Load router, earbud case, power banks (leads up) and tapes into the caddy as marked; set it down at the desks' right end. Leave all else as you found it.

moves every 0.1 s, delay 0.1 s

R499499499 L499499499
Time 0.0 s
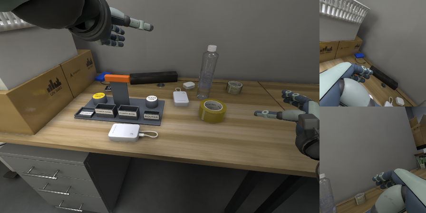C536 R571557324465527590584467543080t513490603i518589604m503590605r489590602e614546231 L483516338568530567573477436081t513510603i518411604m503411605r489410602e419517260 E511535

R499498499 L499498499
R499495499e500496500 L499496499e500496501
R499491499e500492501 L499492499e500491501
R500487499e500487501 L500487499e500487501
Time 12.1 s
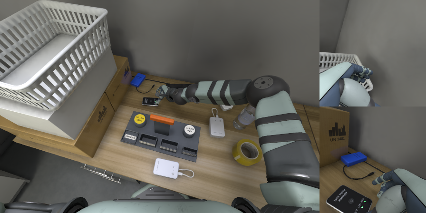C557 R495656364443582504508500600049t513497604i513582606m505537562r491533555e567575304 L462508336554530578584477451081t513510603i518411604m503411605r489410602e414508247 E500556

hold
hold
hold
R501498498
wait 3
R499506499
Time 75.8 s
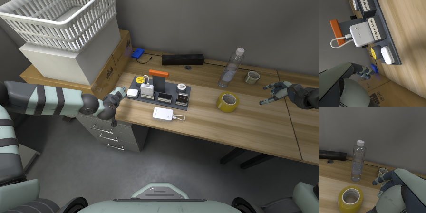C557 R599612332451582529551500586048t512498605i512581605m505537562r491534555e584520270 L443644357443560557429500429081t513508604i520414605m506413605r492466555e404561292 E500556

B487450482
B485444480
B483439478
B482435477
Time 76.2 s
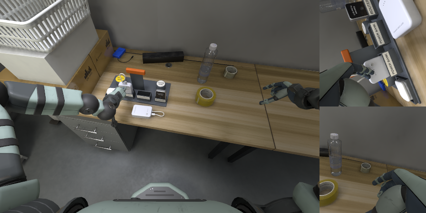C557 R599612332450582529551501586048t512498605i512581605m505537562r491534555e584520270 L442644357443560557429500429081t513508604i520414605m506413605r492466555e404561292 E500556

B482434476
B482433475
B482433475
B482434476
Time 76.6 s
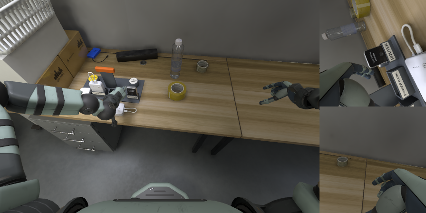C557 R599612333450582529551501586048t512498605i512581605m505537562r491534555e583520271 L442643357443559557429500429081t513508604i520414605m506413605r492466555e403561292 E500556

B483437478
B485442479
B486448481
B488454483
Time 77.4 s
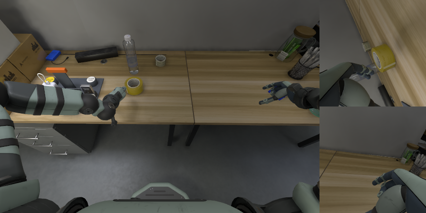C557 R598612333450582529551501586048t512498605i512581605m505537562r491534555e581519271 L441643357443559557429499429081t513508604i520414605m506413605r492466555e402562293 E500556

L498500499
hold
hold
hold
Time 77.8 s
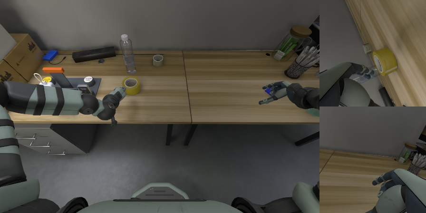C557 R598612333450582529551501586048t512498605i512581605m505537562r491534555e583519271 L442644357443560557429500429081t513508604i520414605m506413605r492466555e403562292 E500556

hold
hold
hold
hold
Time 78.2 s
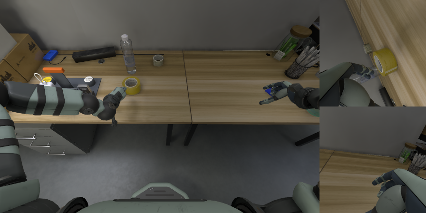C557 R599612333450582529551501586048t512498605i512581605m505537562r491534555e583520271 L442643357443559557429500429081t513508604i520414605m506413605r492466555e403562293 E500556

L492500499499498499500
L485500499499494498500t500502500i500498500m500498500
L474500499498489497500
L466500499497485496500
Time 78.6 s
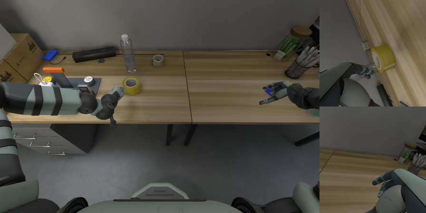C557 R599612333450582529551501586048t512498605i512581605m505537562r491534555e583520271 L437644357440562551435500424081t513510604i520412605m506412605r492466555e400562291 E500556

L461501499496483494500e484509488
L461501498496482494500e486510489
L460501498496482494500
L459501499497482494500
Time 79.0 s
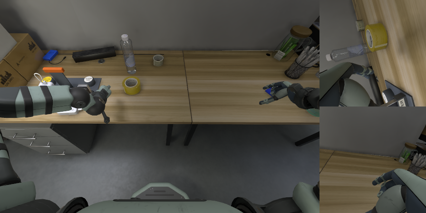C557 R599612333450582529551501586048t512498605i512581605m505537562r491534555e583520271 L421645356435569532456500410081t513510603i520412605m506411605r492466555e394566286 E500556

L456501499498481493500
L453501499498481493500
L450503498498482493500e488505489
L450507498499482493500e489508489
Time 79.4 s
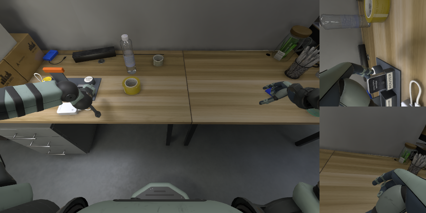C557 R599612333450582529551501586048t512498605i512581605m505537562r491534555e583520271 L401646355437576512481500402081t513510603i520412605m506411605r492466555e390567282 E500556

L454515498499483493500e493511495
L462521499499484494500e500513500
L475521499500489496500e502512503
L487517499500494498500
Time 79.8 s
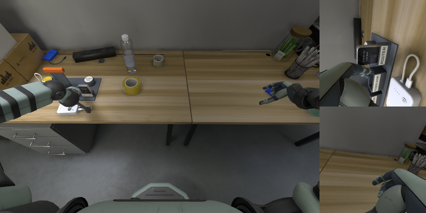C557 R599612333450582529551501586048t512498605i512581605m505537562r491534555e583520271 L386654354442582498503500400081t513510603i520412605m506411605r492466555e388571280 E500556

L495509499
hold
L500499499501500500500
hold
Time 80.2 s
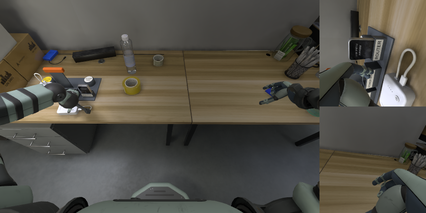C557 R599612333450582529551501586048t512498605i512581605m505537562r491534555e583520271 L384656354443582497505500400081t513510603i520412605m506411605r492466555e388572281 E500556

hold
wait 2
L501499499
L502499500
hold
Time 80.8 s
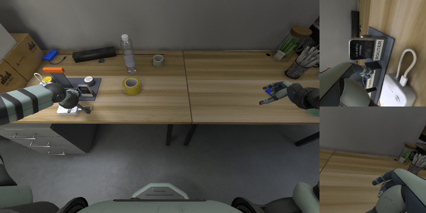C557 R599612333450582529551501586048t512498605i512581605m505537562r491534555e583520271 L385656354443582497505500400081t513510603i520412605m506411605r492466555e388572281 E500556

hold
hold
L498506497
L496512495500499500500
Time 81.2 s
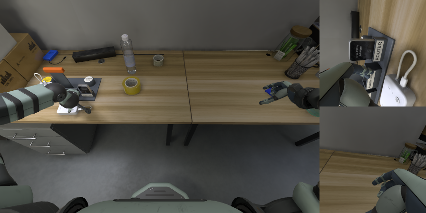C557 R599612333450582529551501586048t512498605i512581605m505537562r491534555e583520271 L385657354443582497505500400081t513510603i520412605m506411605r492466555e389573281 E500556

L494517495
L494518496
L495517497
L496513498
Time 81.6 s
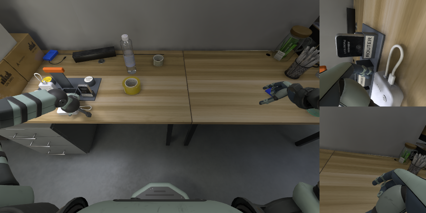C557 R599612333450582529551501586048t512498605i512581605m505537562r491534555e583520271 L382664353443582497506500400081t513510603i520412605m506411605r492466555e389576282 E500556

L497509499
L498506499
L499503499
hold
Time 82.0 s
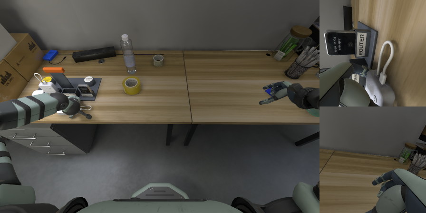C557 R599612333450582529551501586048t512498605i512581605m505537562r491534555e583520271 L381668353443582497506500400081t513510603i520412605m506411605r492466555e390577282 E500556

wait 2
Lt500493501i500503501m499503500
Lt500489501i500507501m499507500
Lt500487501i500510501m500510500
Lt500495500i500511500m500511500
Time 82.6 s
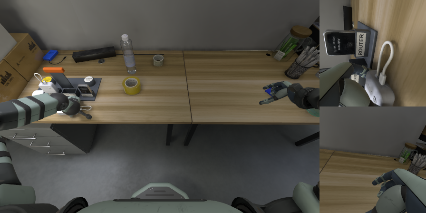C557 R599612333450582529551501586048t512498605i512581605m505537562r491534555e583520271 L381667353443582497506500400071t513500605i520417606m505418605r492466555e390577282 E500556

Lt499500500i500510500m500505500
Lt500502500i500504500m500501500
Lt500491500i500501500m500502500
Lt501478500i500505501m500508500r500500498
Lt502469497i500511501m500513499
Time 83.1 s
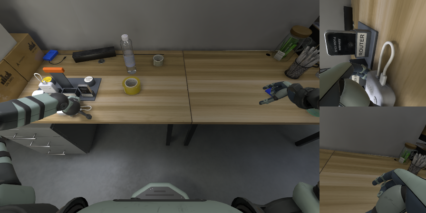C557 R599612333450582529551501586048t512498605i512581605m505537562r491534555e583520271 L381667353443582497506500400064t513499604i519422605m505422605r492466555e390577282 E500556

L500500499t502469496i500515501m500515498r500500497
Lm500516498
L500499499t501471496i500516500r500500498
L500496499m499517498r500500498
L500492499r500500498
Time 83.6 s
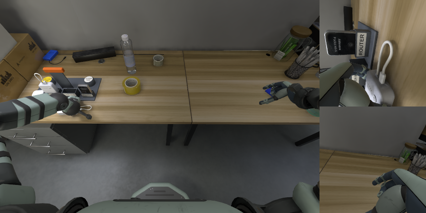C557 R599612333450582529551501586048t512498605i512581605m505537562r491534555e583520271 L381667353443582497506500400061t513496605i520422605m506422605r492466552e389577282 E500556

L500482500500499499500
L499471502500498498500m500516498r500500498
L498465503501495495500
L498467504501491491500e496491496
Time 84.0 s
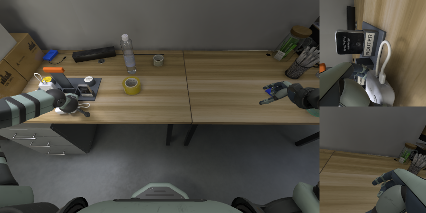C557 R599612333450582529551501586048t512498605i512581605m505537562r491534555e583520271 L381659353445583496507500400061t513496605i520422605m506422605r492466550e388572280 E500556

L497471506502488488500r500499498
L495476506502486486500
L496480507503486486500
L496482506504486487500
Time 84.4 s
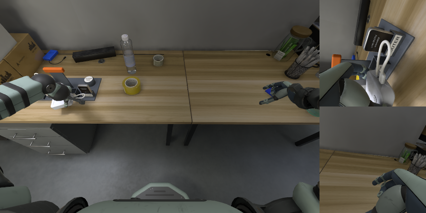C557 R599612333450582529551501586048t512498605i512581605m505537562r491534555e583520271 L380649356462592490525500403061t513496605i520422605m506422605r492465548e387570279 E500556

L496484507505487487500m499516498r500499499
L495486507505487487500
L495488507506486487500
L496489507507486488500
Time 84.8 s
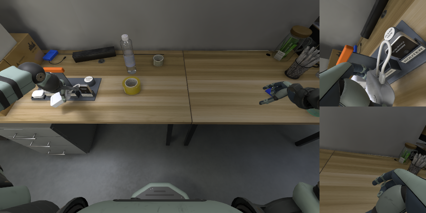C557 R599612333450582529551501586048t512498605i512581605m505537562r491534555e583520271 L379644359482598491543500410061t513496605i520422605m506422605r492464547e387569279 E500556

L496490506507487488500
L496490506508487488500
L495490506508486489500
L495490506509486489500
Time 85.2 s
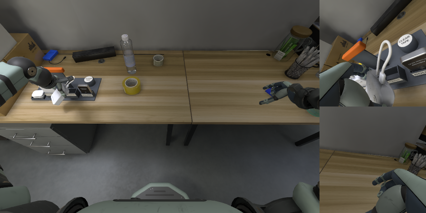C557 R599612333450582529551501586048t512498605i512581605m505537562r491534555e583520271 L377640363500600500560500420061t513496605i520422605m506422605r492464547e386569278 E500556

L496490506509487490500
L496490505510487490500
L497490505510487491500
L497491505511486491500
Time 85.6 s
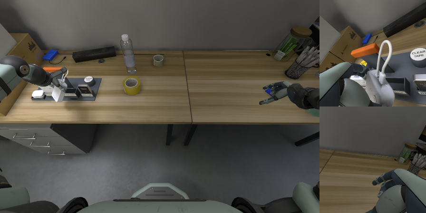C557 R599612333450582529551501586048t512498605i512581605m505537562r491534555e583520271 L376637366514598515574500433061t513496605i520422605m506422605r492464547e385570276 E500556

L497490506512486492500
L497490505512486492500
L497491505512487493500t502470496r500499500
L498493504512487493500
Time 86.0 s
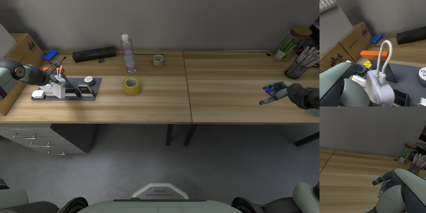C557 R599612333450582529551501586048t512498605i512581605m505537562r491534555e583520271 L375633370521591537587500451061t513496605i520422605m506422605r492464546e383571273 E500556

L498494504513486494500
L498494504513486495500
L499496504513487495500e498509498
L499498503513487496500e498510499
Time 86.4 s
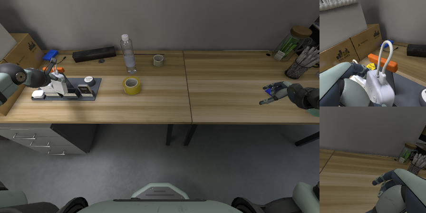C557 R599612333450582529551501586048t512498605i512581605m505537562r491534555e583520271 L374631372519582554594500467061t513496605i520422605m506422605r492463546e382573271 E500556

L499500502514486496500
L499502503514486497500
L500505502514487498500
L501508501513487499500t503470496
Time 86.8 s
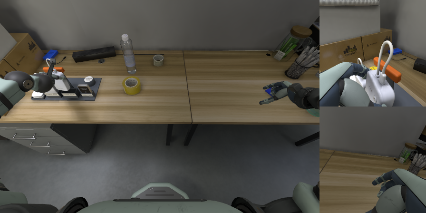C557 R599612333450582529551501586048t512498605i512581605m505537562r491534555e583520271 L373632375509567574599500488061t513496605i520422605m506422605r492463546e382577271 E500556

L501509500511489499500
L501509500507493499500
L500507499504497500500
hold
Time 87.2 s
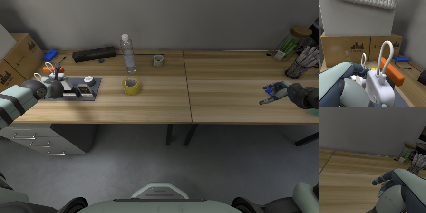C557 R599612333450582529551501586048t512498605i512581605m505537562r491534555e583520270 L373635375501558581600499499061t513496605i520422605m506422605r492463546e383580273 E500556

hold
L501498499
hold
L502499499500499500500
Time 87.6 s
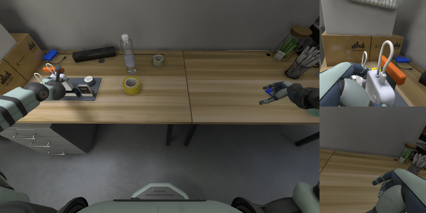C557 R599612333450582529551501586048t512498605i512581605m505537562r491534555e583520271 L372636376501557582600500499061t513496605i520422605m506422605r492463546e383580273 E500556

L503500499500498501500
L503503499
L502505499500499501500
L500507498
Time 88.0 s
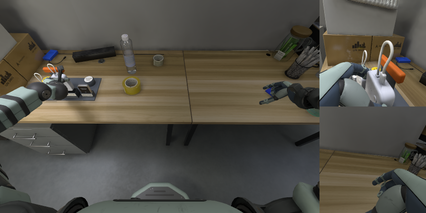C557 R599612333450582529551501586048t512498605i512581605m505537562r491534555e583520271 L373637376499558582600501501061t513496605i520422605m506422605r492463546e384581274 E500556

L500508499
L500510499
L501512499
L501515498
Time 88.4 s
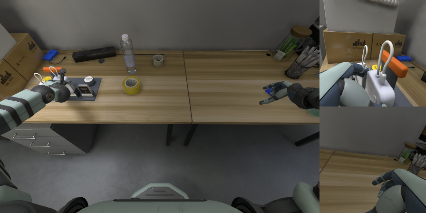C557 R599612333450582529551501586048t512498605i512581605m505537562r491534555e583520271 L373643376498558582600501501061t513496605i520422605m506422605r492463546e385583276 E500556

L500516499
L500515499
L501512498
L501508499
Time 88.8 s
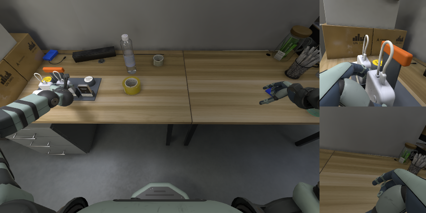C557 R599612333450582529551501586048t512498605i512581605m505537562r491534555e583520270 L373649375498558582600501501061t513496605i520422605m506422605r492463546e387585277 E500556

L500504499
hold
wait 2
Lt502484499i499507500m499508499
L501498498t501500500i500501500m500501500
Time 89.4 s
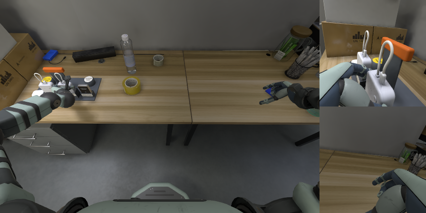C557 R599612333450582529551501586048t512498605i512581605m505537562r491534555e583520271 L373650376498557582600501501061t513496605i520422605m506422605r492463546e387586278 E500556

Lt500501500i500499500m500499500
L501496497
L500492495t500499500i500499500m500499500
L501486491t500500501i500499500m500499500
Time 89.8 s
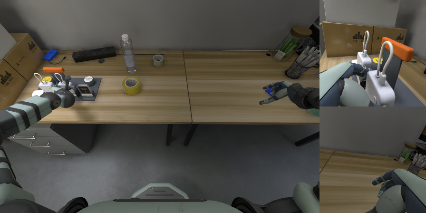C557 R599612333450582529551501586048t512498605i512581605m505537562r491534555e583520271 L373649375498557582600501501066t513499605i520421605m505421605r492463546e386585277 E500556

L506473485t500504500i500495500m500495500
L513462480t500510499i500494500m500492500r500501504
L526462484t500509499i500494500m500491500e493492489
L536469492m500496500r500501504e502499503
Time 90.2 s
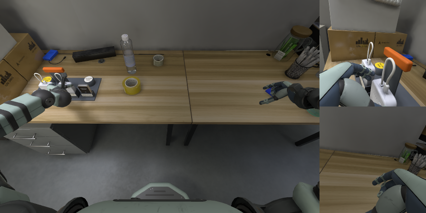C557 R599612333450582529551501586048t512498605i512581605m505537562r491534555e583520271 L377638369498557582600501501078t513505604i520415605m505415606r492464548e381581271 E500556

L546481503499501500500t500501500r500501504e514505519
L551491512498503500500r500501504
L553497517496506500500m500501500r500501504
L552499518494508500500
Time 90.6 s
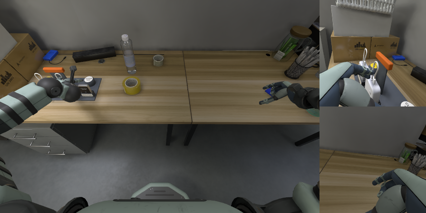C557 R599612333450582529551501586048t512498605i512581605m505537562r491534555e583520271 L399631372502560580600501497081t513508604i520413605m505412605r492466554e388583280 E500556

L552500518493511501500
L552500518492512501500
L552500518491513501500
L552501519491514501500e530499523
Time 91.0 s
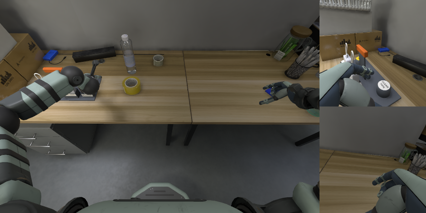C557 R599612333450582529551501586048t512498605i512581605m505537562r491534555e583520271 L421632380514568572598501480081t513508604i520413605m505413605r492466555e400582291 E500556

L549506519491516502500e528500519
L545511519491516503500
L538518519491516503500
L530525517492515503500
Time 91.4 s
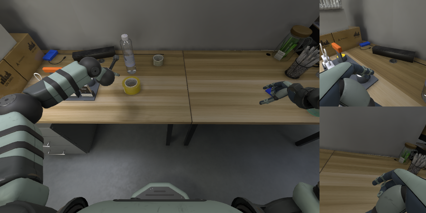C557 R599612333450582529551501586048t512498605i512581605m505537562r491534555e583519270 L438635387524577559592501462081t513508604i520413605m505413605r492466555e412582298 E500556

L518525512494511503500
L509519507497507502500
L502509502
hold
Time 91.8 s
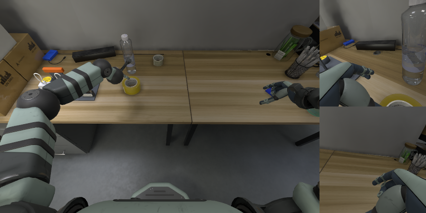C557 R599612332450582529551501586048t512498605i512581605m505537562r491534555e583519270 L445645392529582549586500449081t513508604i520413605m505413605r492466555e417584300 E500556

L499499499
hold
hold
hold
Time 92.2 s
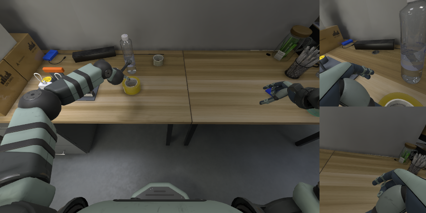C557 R599612332450582529551501586048t512498605i512581605m505537562r491534555e583519270 L445645392529582550586500449081t513508604i520413605m505413605r492466555e417584301 E500556

hold
L499499498
L499499498499500500500
hold
L499499499
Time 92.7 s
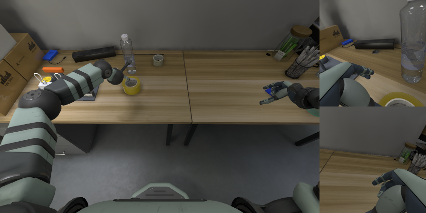C557 R599612332450582529551501586048t512498605i512581605m505537562r491534555e583519270 L445645392529582549586500449081t513508604i520413605m505413605r492466555e417584301 E500556

hold
hold
L501507501t500496500i500503500m500503499
L502515505501500499500t500493500i500506500m500506499
L504522507t500490500i500509500m500509500
